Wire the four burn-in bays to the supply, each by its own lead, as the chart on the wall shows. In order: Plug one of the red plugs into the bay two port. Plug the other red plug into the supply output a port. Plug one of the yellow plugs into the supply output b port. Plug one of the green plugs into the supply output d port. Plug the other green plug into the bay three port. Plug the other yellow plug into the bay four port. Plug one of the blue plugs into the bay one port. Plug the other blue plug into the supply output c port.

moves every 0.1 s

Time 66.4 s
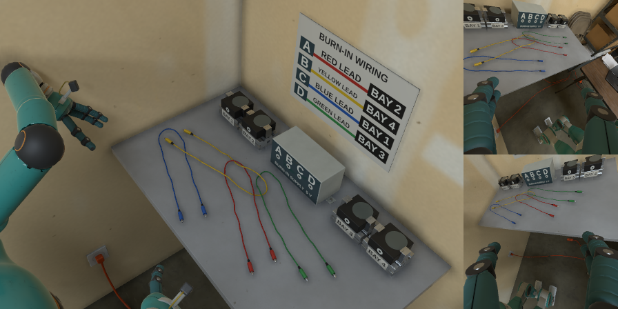C548 R478722355526567569578528443126t500425646i512574647m488574647e481730258 L410724469573566483507468405126t500575645i512426647m488426647e401678413

hold
R500497500 L500497500
R499490499e499492500 L499490499e500493499
R499482499501500499500e499484499 L498481499501500499500e498484498
R499475499e496476497 L499475499e497478498
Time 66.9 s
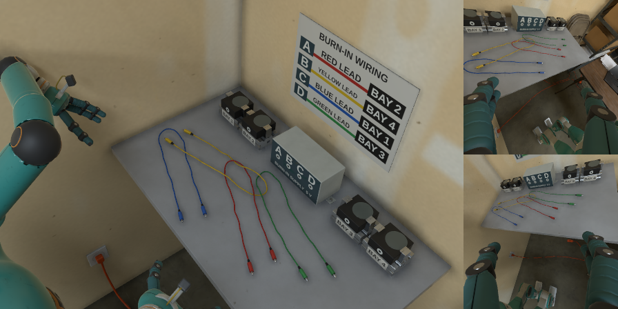C548 R478716354527566570578528444126t500425646i512574647m488574647e481726258 L409718468574566484507469405126t500575645i512426647m488426647e401675413

R498472499e494470496 L499471499e496477497
R498472499e493470496 L499472499500500500500e495477497
R499477500500500499500e494474495 L499477500e496479498
R500478500e493475494 L499478500500500499500e496480498
R500480500e492476494 L500479500e496481498
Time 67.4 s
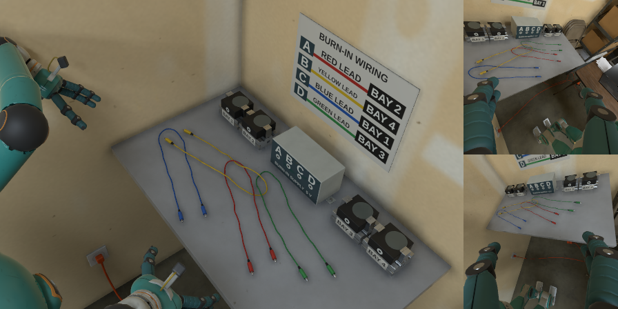C548 R477702354528566570578527444126t500425646i512574647m488574647e477710255 L409703468574565484507469405126t500575645i512426647m488426647e398663411

R499482500e492477493 L500482500e498484498
R499482500e490476492 L500483500e498485497
R500485500e489476491 L500485500e498487498
R502489501500500501500e488475490 L501489501500500501500e499491499
R503496502499500502500e489479491 L503497502500500502500e499494500
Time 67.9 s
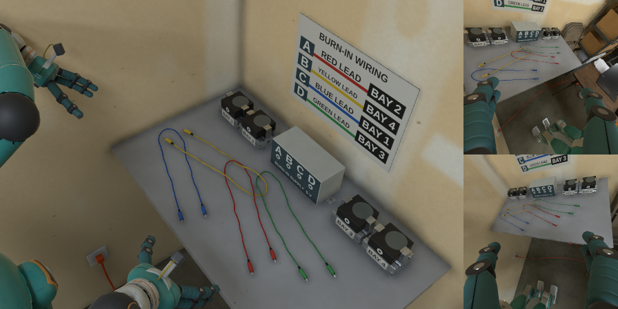C548 R478694354527566570578528444126t500425646i512574647m488574647e472696251 L409695468574566484507469405126t500575645i512426647m488426647e396655410

R503503503e494490495 L504505503499500502500e502499502
R502504502 Le502503503
hold
hold
hold
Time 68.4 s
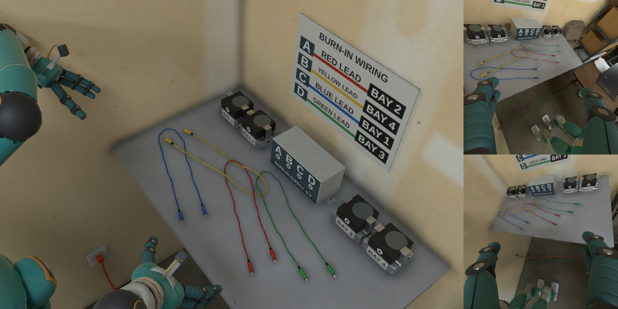C548 R478696355526567569577528443126t500425646i512574647m488574647e470694250 L410697469573566483507468406126t500575645i512426647m488426647e397655411

B502499500
B508496500
B516492499
B526487498
B535483498
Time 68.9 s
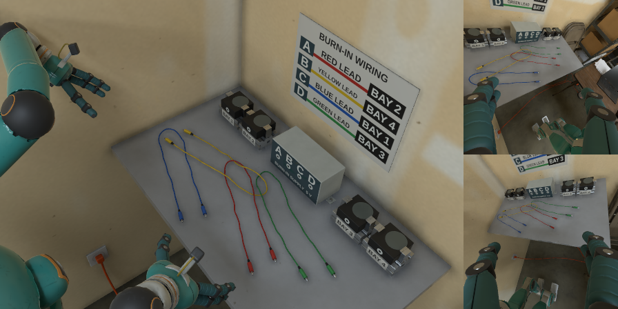C548 R487695356527567569577528443126t500425646i512574647m488574647e477694251 L419697470573566483507468405126t500575645i512426647m488426647e404655412

B543479498
B549476498
B554474498
B557472497
B559470497
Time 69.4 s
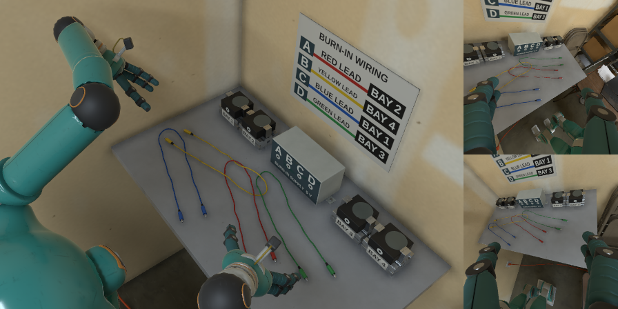C548 R518695362528567569577528442126t500425646i512574647m488574647e506694256 L451697477573566482506468405126t500575645i512426647m488426647e434655418

B560470497
B560471497
B558472497
B555473498
B549475498
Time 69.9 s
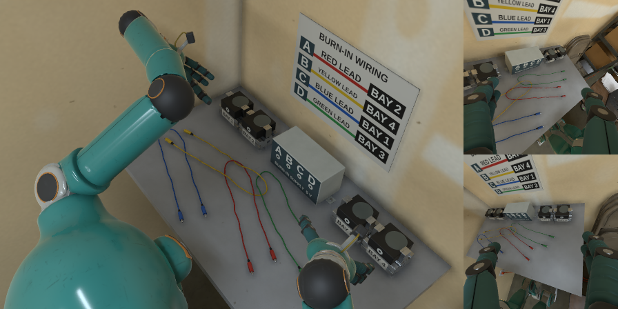C548 R553696368528567569576528442126t500425646i512574647m488574647e539694262 L487697483572566482505468405126t500575645i512426647m488426647e470655425

B543479498
B536483498
B527487498
B518491499
B510495500
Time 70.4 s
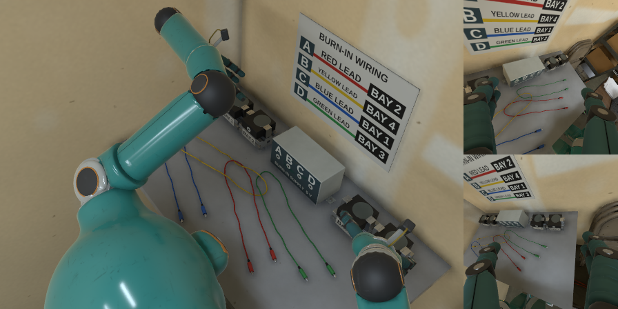C548 R571696370528567568576528441126t500425646i512574647m488574647e558694265 L505697486572567481505468405126t500575645i512426647m488426647e490655428

hold
hold
hold
hold
hold
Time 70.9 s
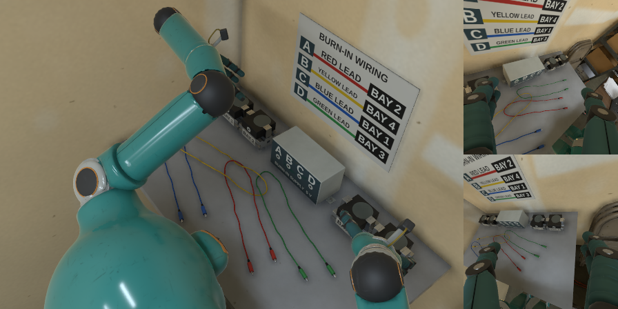C548 R570695370528567568576528441126t500425646i512574647m488574647e559694265 L505697486572566481505468405126t500575645i512426647m488426647e490655428

hold
hold
hold
hold
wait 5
R501504495498500500500 L501496505504498501500t500495500i500505500m500505500e497495494
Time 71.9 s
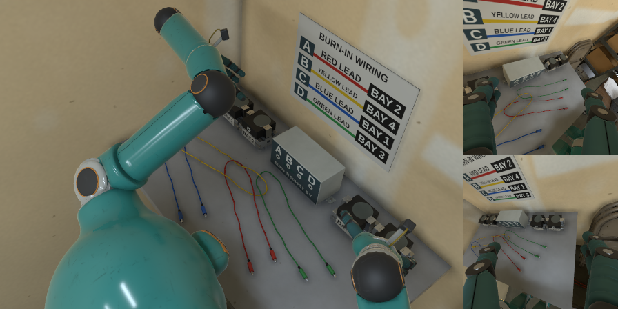C548 R570695370529567568576528441126t500425646i512574647m488574647e559694265 L505697486572567482505469405126t500575645i512426647m488426647e490655428

R502508491496500501500 L502491509508496502500t500488500i500512500m500512500e497494491
R502507492493501501500 L503489510509495502500t500488500i500512500m500512500
R502504495491501502500e495481500 L503492510508495502500t500490500i500511500m500511500
R501501497491501502500e508491513 L502491510508495502500t500493500i500511500m500511500
R501502499491501502500e519504520 L501492510507495502500t500494500i500511500m500511500
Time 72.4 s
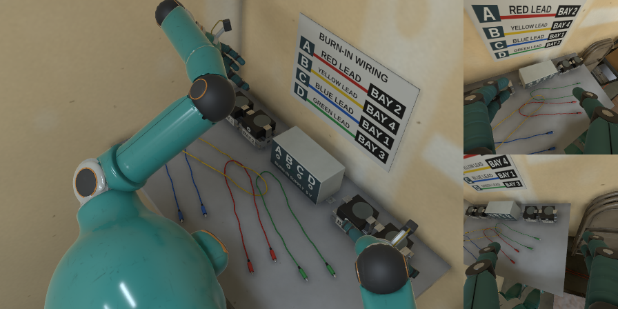C548 R571698366527577558574521437126t500425646i512574647m488574647e560691267 L506692492570571499515484402100t500560646i512443647m488443647e491654424

R502503499488501502500 L503491513510494502500t500495500i500511500m500511500
R502503497483502503500 L504484521516491504500t500494499i500511499m500511499
R501502497478502503500 L505478527522489505500t500493500i500511495m500511495
R502504497474502503500e521487545 L506477531525489505500t500492499i500512490m500512490
R503505496473502503500e512480539 L506476533527488505500t500491500i500513485m500513485
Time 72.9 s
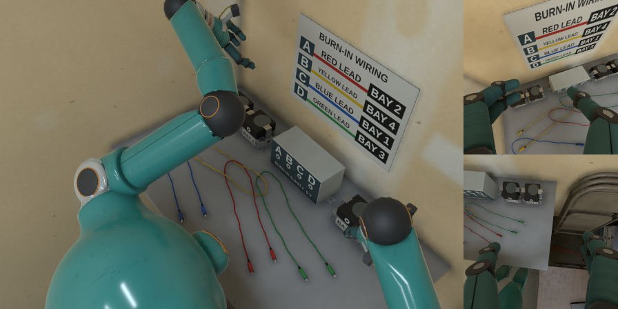C548 R572701364524593529572503430126t500425646i512574647m488574647e572689288 L508683505563571532530516406075t500551646i512460643m488460643e495659418

R503508491475503503500e502476523 L506475532528489506500t500491496i500511488m500511488
R503512487479503503500e493473505 L507476531528490506500t500491493i500511493m500511493
R504513484497501501500e483483473 L508476529528491507500t500491490i500510498m500510498
R503513484516498498500e471499442 L508475528529492507500t500488487i500506499m500506499
R502512485526497497500 L510476526530493508500t500489490i500506499m500506499
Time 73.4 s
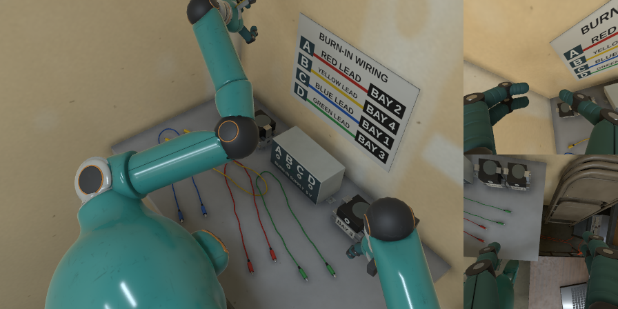C548 R574707357523596518571496429126t500425646i512574647m488574647e566680282 L512668524544546577539567437041t500534633i512476631m488476631e502671414

R501508488528497496500 L510476524531494509500t500491494i500504500m500504500
R501507491528497496500 L511480523531495510500t500494498e512532501
R500507492528497495500 L511483521530496511500t500495500i500502500m500502500
R500506492525497495500 L510484517530497512500t500494500
R501505492521498496500 L511486513530497512500t500495499i500502499m500502499
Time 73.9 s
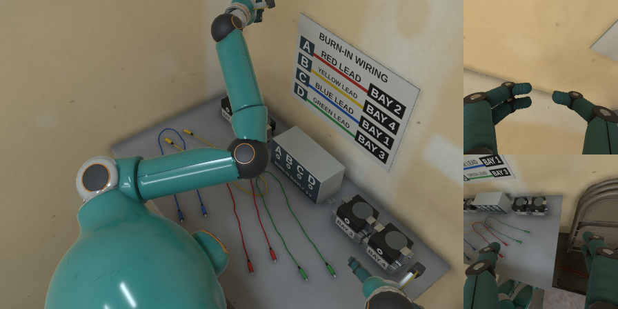C548 R575711353528574561575523438126t500425646i512574647m488574647e533680251 L517656535533504594525596487028t500524630i512480631m488480631e509688416

R502507492514499498500 L511490510529498512500t500498500i500501500m500501500
R503508492508500499500 L512493506528498513500t500499499i500502499m500502499
R502505495 L511494503527498514500t500496499i500504499m500504499
L510496499526499514500t500499500i500499500m500499500
R500500499 L510499496525499514500
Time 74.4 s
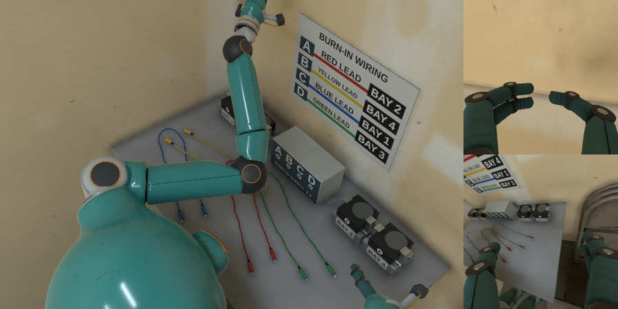C548 R576713350529567568576528441126t500425646i512574647m488574647e522682246 L523652537533467588500594535022t500520629i512482630m488482630e509715427

L510502494525499514500t500501501
R500500500 L511504490525500515500
L510505487525500516500
L511507483524501516500e465550536
Re502504499 L512509481524502516500e459545538
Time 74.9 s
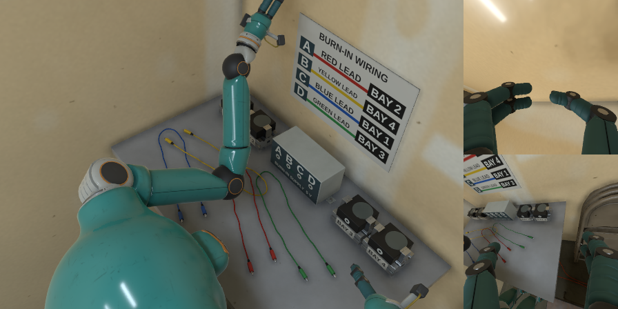C548 R576713350529567568576528441126t500425646i512574647m488574647e522682246 L528653530545442568477566571025t500521630i512480630m488480630e497744444

L513511478525502516500
L514513475525502517500
L515515472524503518500
L515517470523504518500
L516519468521505518500
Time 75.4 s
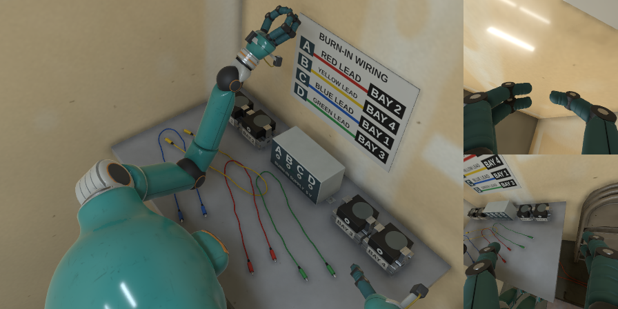C548 R576713350529567568576528441126t500425646i512574647m488574647e523683245 L537660514567437539467522592025t500521630i512480630m488480630e469760464

L517520466520506519500
L518522466520507520500e448487536
L517524466519507520500e452479534
L516526465518507520500
L516528465516507521500
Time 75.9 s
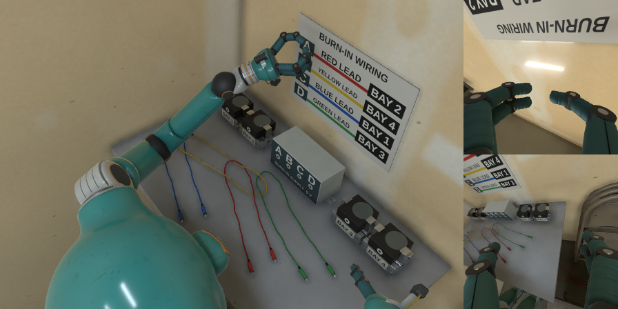C548 R576713350529567568576528441126t500425646i512574647m488574647e523683246 L547673495589456511479479595025t500521630i512480630m488480630e444753481

L514529466515508521500
L512531466515509522500
L510534467513509522500e478457518
L507535467512509522500e486461513
L504537467512510523500e491464510
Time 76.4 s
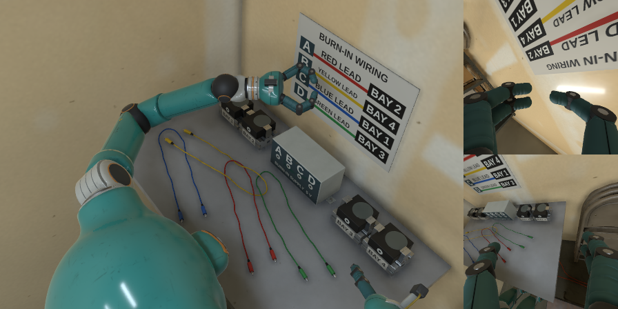C548 R576713350529567568576528441126t500425646i512574647m488574647e523683246 L553692475599495489508453588025t500521630i512480630m488480630e431733492

L501537468511510523500
L498538467510510523500
L496538467509511523500
L494538467508511523500
L492537467507511523500
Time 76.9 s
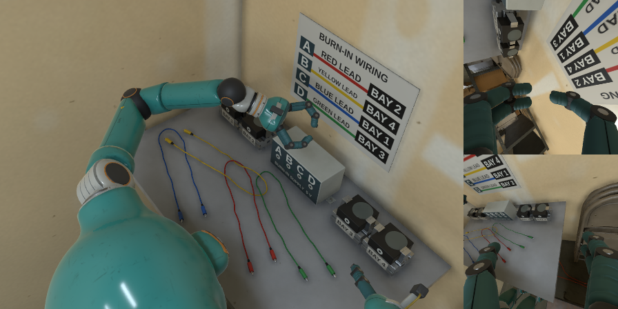C548 R576713350529567568576528441126t500425646i512574647m488574647e523683246 L552714457588539473545450574025t500521630i512480630m488480630e433721494

L489537466507511524500
L488537466507512523500
L487537467507511523500
L486537467508511523500
L485535468509511523500
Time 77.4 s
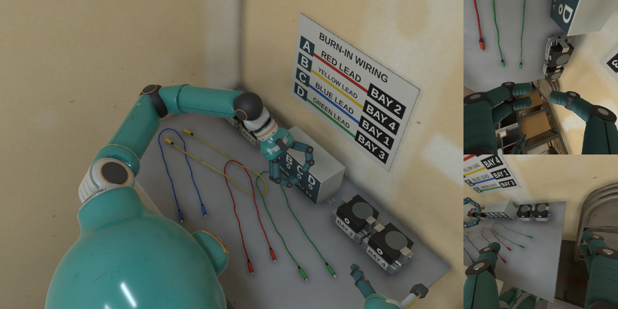C548 R576713350529567568576528441126t500425646i512574647m488574647e523683246 L544736438556575465577468555025t500521630i512480630m488480630e447716492

L484536468510510523500
L484537469512509522500
L484537471513508521500
L484538473515508520500
L485539475517507519500
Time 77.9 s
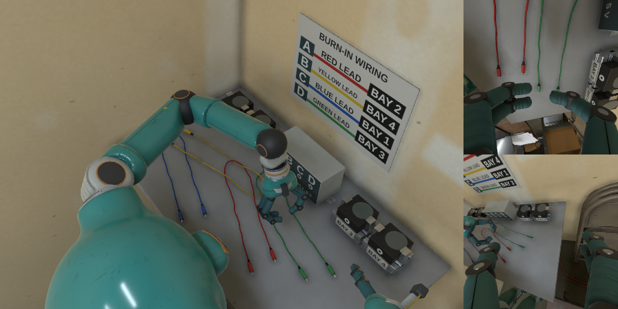C548 R576713350529567568576528441126t500425646i512574647m488574647e523683246 L534757422517597481593491535025t500521630i512480630m488480630e468715485

L488537479516506516500e538499475
L491534484515505511500e531501477
L493527489510503507500e521504483
L495520493506501504500
L498510497
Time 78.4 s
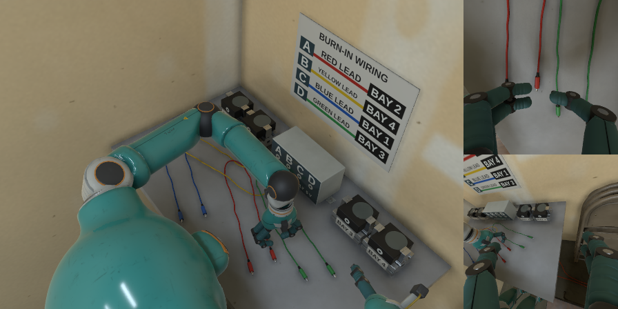C548 R576713350529567568576528441126t500425646i512574647m488574647e523683246 L529772416500600500596500529025t500521630i512480630m488480630e482716475

hold
hold
hold
L497517498500503500500
L495532497500505500500
L496533498
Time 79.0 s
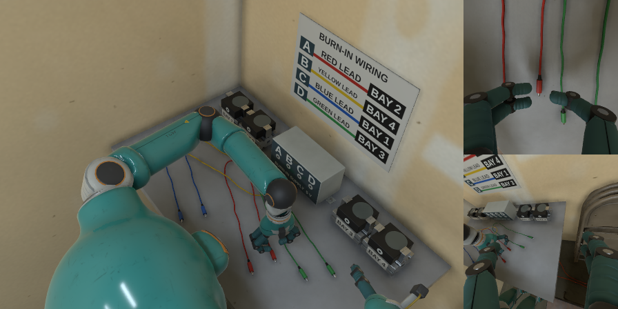C548 R576713350529567568576528441126t500425646i512574647m488574647e523683246 L528779415500600500597500525025t500521630i512480630m488480630e482721474

L499524500
L500518501
L500513500
L500509500
L500506500
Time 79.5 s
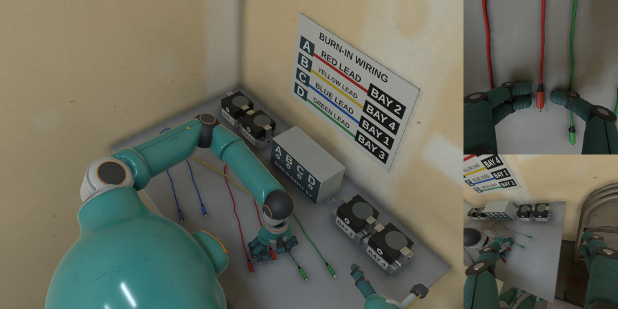C548 R576713350529567568576528441126t500425646i512574647m488574647e523683246 L528789415500600500597500525025t500521630i512480630m488480630e481726474

hold
Lm500500501
hold
L499502500i500500501
hold
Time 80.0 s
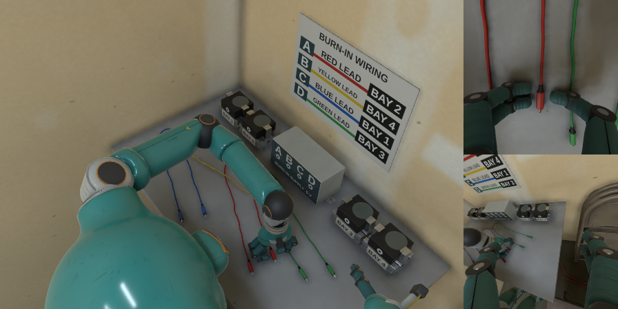C548 R576713350529567568576528441126t500425646i512574647m488574647e523683246 L528789415500600500597500525024t500521629i512480630m488480630e481726474

hold
Lt500495500i500504500m500504501
Li500505500
Lm500504501
Lt500497501i500504501m500504501
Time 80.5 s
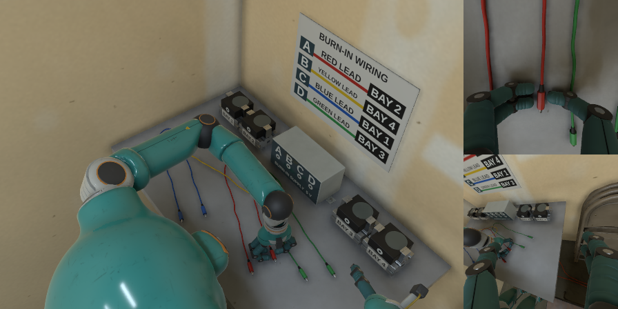C548 R576713350529567568576528441126t500425646i512574647m488574647e523683246 L528789415500600500597500525016t500517629i512484630m488484630e481726474

Li500504501m500504501
Lt500497501i500504501m500504501
Lt500497500i500505500m500504500
Lt500496500i500505500m500505500
Lt500501500i500505500
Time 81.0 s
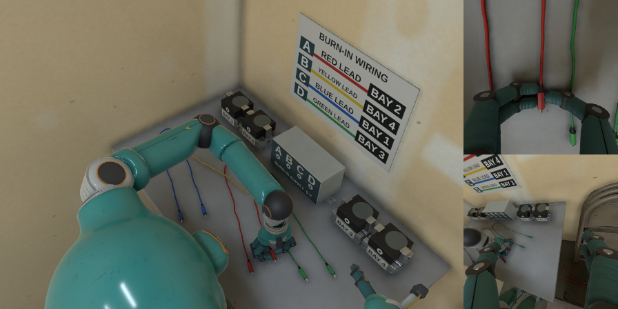C548 R576713350529567568576528441126t500425646i512574647m488574647e523683246 L528789415500600500597500525008t500514629i512489631m488488630e481726474

Lt500498499i500502499m500501500
L500503500t500493495i500505496m500505497
Lt500487492i500508494m500508495
L500501500i500509494m500509495
L500496500t500488493i500510495m500510495
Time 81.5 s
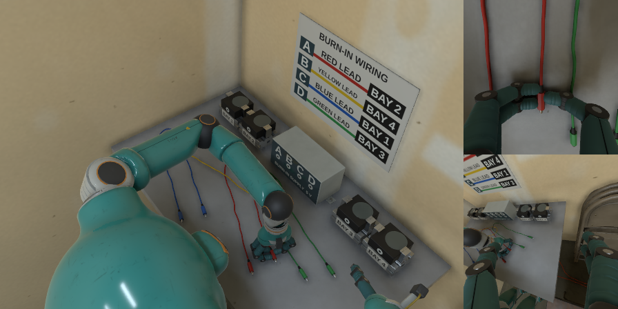C548 R576713350529567568576528441126t500425646i512574647m488574647e523683246 L528789415500600500597500525005t500512628i512491629m488490629e481726474

L501489500
L501478500501497499500t500488493
L500469501503494497500i500511495
L498462504505489494500
L496459510507485491500
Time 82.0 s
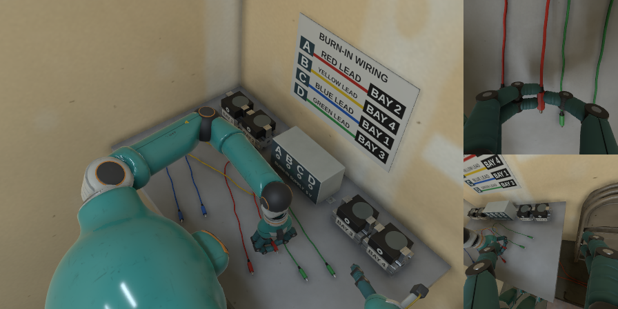C548 R576713350529567568576528441126t500425646i512574647m488574647e523683245 L528776416505600504594494533005t500512628i512491630m488490629e482719475

L493463523508482489500
L490471535508480487500
L487484542507479487500
L486493546505478487500
L486499549504477487500
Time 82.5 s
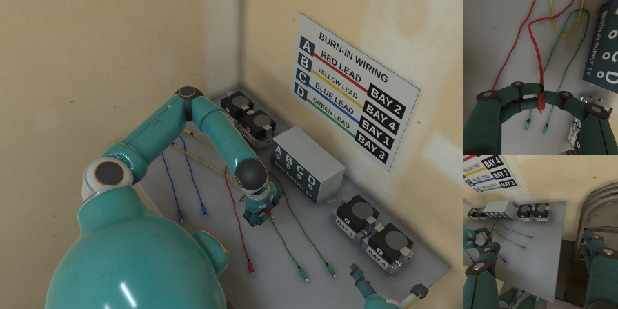C548 R576713350529567568576528441126t500425646i512574647m488574647e523683246 L523763435522595522571469563005t500512628i512491630m488490629e468710485

L486500549503476487500
L486500549501476489500
L486500550500476490500
L486500550498475492500
L487501550497475495500
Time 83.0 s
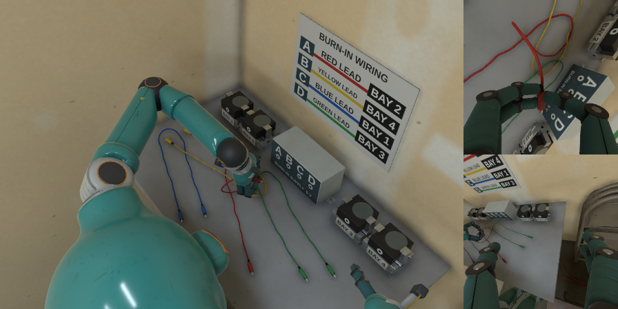C548 R576713350529567568576528441126t500425646i512574647m488574647e523683245 L515763462527590535528458586005t500512628i512491630m488490629e444710493

L487500551496474497500
L487500550495475499500
L488500549495475502500
L488500549495476504500
L488500549495477505500
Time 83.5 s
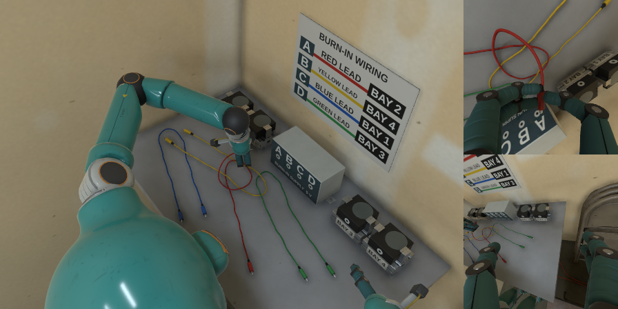C548 R576713350529567568576528441126t500425646i512574647m488574647e523683245 L508763490509593535485466593005t500512628i512491630m488490629e432707494

L489502549496477506500e502496500
L490507548497477508500
L492513546498479508500
L495521538499483507500
L498525528500487505500
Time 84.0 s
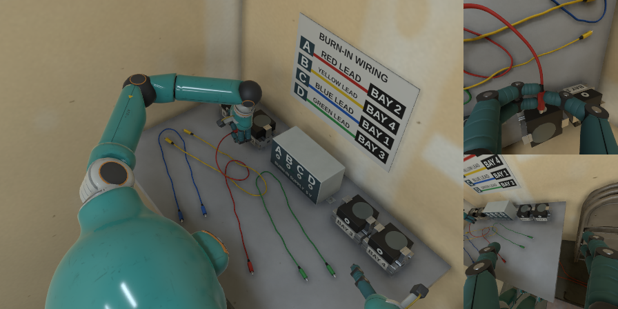C548 R576713350529567568576528441126t500425646i512574647m488574647e523683246 L503769514484595527454468583005t500512628i512491630m488490629e437709494

L500522517501493503500
L501516510
L501509504
L500503501
hold
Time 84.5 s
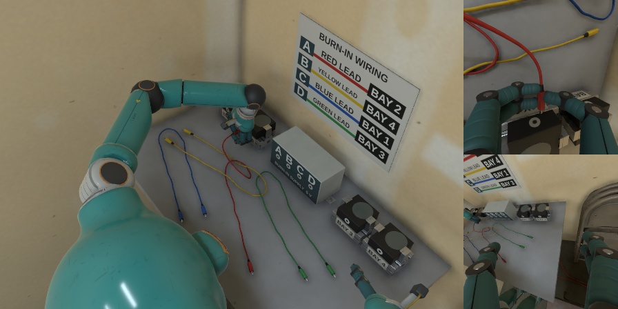C548 R576713350529567568576528441126t500425646i512574647m488574647e523683246 L503777520479594527450466580005t500512628i512491630m488490629e441713494

hold
hold
hold
hold
hold
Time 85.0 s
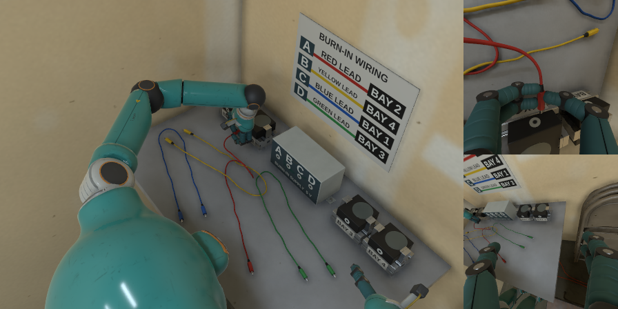C548 R576713350529567568576528441126t500425646i512574647m488574647e523683246 L503777520479594527450466580005t500512628i512491630m488490629e441713494

hold
L501500499
L503501498500499500500
L504502496500498500500
L504502496500497500500
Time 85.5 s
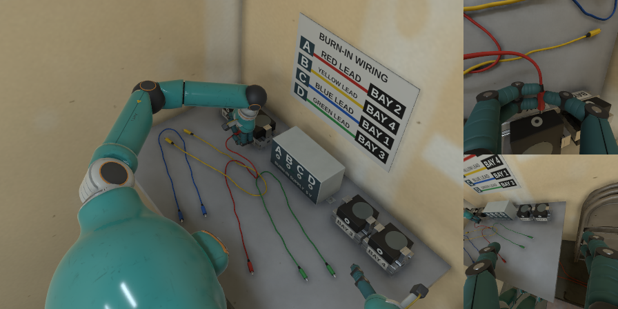C548 R576713350529567568576528441126t500425646i512574647m488574647e523683246 L504777519479594527448466579005t500512628i512491630m488490629e442714493

L504502497
L505501500
L505500503
L505500504
L504500503
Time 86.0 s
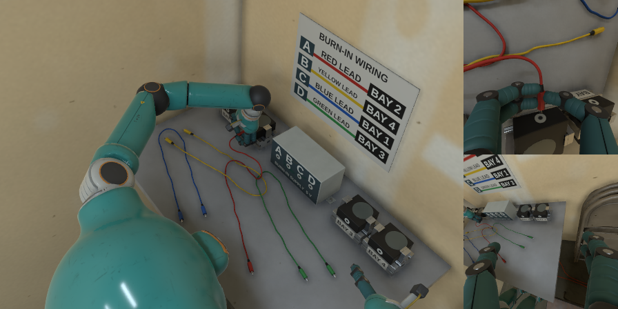C548 R576713350529567568576528441126t500425646i512574647m488574647e523683246 L507778519479594526447466578005t500512628i512491630m488490629e445715493

L504500503
L505499503
L505500503
L505500504
L505500504
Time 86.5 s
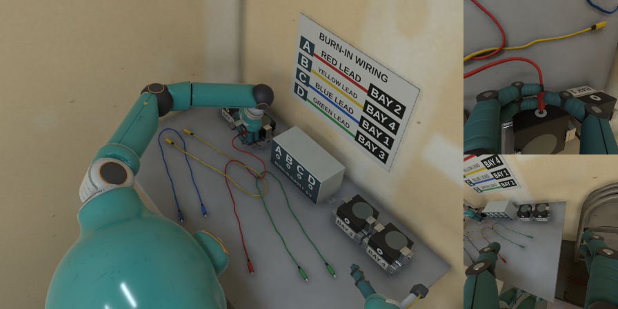C548 R576713350529567568576528441126t500425646i512574647m488574647e523683246 L509778520478594526447466578005t500512628i512491630m488490629e448715492

L506499504
L507499505
L508499505
L509499505
L510500505
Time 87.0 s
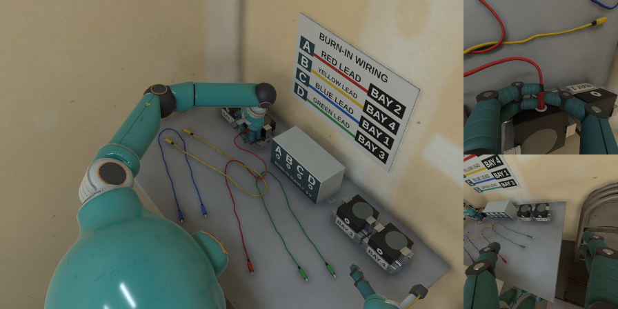C548 R576713350529567568576528441126t500425646i512574647m488574647e523683246 L510777522478594526447466578005t500512628i512491630m488490630e450715492

L510500505
L512500507
L514500508
L502501501500500499500
hold
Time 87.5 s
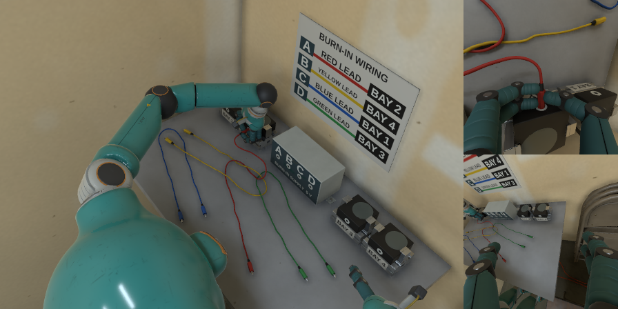C548 R575713349529567568576528441126t500425646i512574647m488574647e523683246 L511777521479594526447466578005t500512628i512491631m488490630e450716492

hold
hold
hold
hold
L502500501
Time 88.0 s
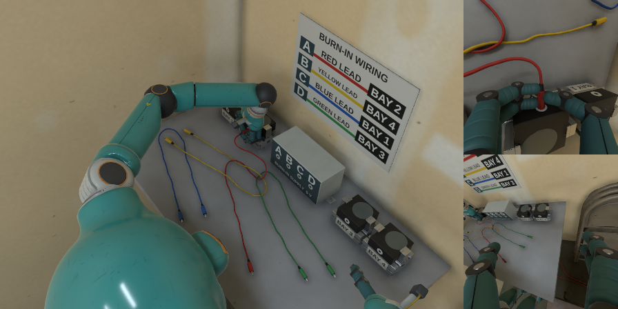C548 R576713350529567568576528441126t500425646i512574647m488574647e523683246 L510777521478594526447466578005t500512628i512491631m488490629e450715492

L500500500
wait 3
Lt500489493i500510494m500509495
Lt500495497i500503497m500503498
Lt500503500i500495499m500496500
Lt500505501i500493500m500494501
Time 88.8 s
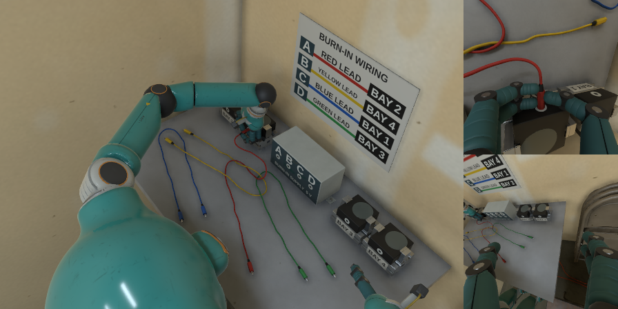C548 R576713350529567568576528441126t500425646i512574647m488574647e523683246 L510777521478594526447467578008t500513628i512489630m488488630e449715492

Lt500506501i500493500m500494501
Li500494501
Lt500502501i500498501
Lm500499500
L499495497500501499500t500499500i500501500m500501500
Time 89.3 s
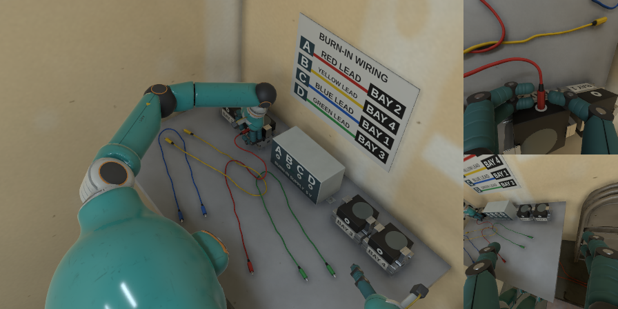C548 R576713350529567568576528441126t500425646i512574647m488574647e523683246 L510777521479594526447467578018t500518630i512483631m488483631e449715492

L499486492500502499500m500501500
L499480483500506498500
L501478471501513496500
L502481460502518494500
L502488453502522492500
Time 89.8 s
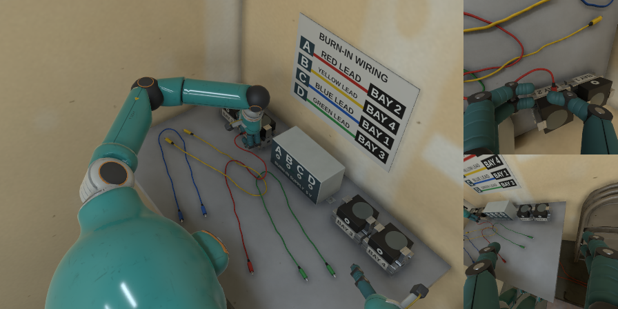C548 R576713350529567568576528441126t500425646i512574647m488574647e523683246 L511767507492595532463468587017t500517629i512484631m488484630e442711494

L501495449503525493500
L501497448504526494500
L501499447505527496500
L501499447505527498500
L501499446504528500500e509498499
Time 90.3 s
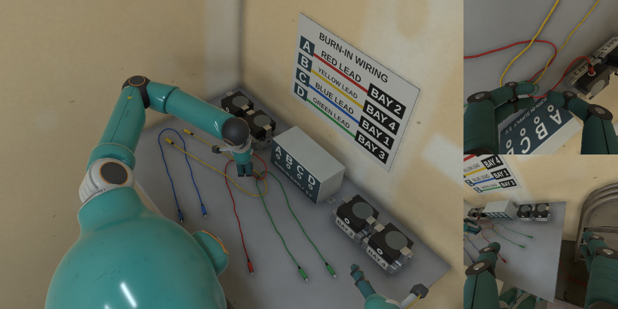C548 R576713350529567568576528441126t500425646i512574647m488574647e523683246 L512765478518591538506461592017t500517629i512484631m488484630e436710494

L501498446504528503500
L502498446503528506500
L503499445501528509500
L503498446500528511500
L502498447498527512500
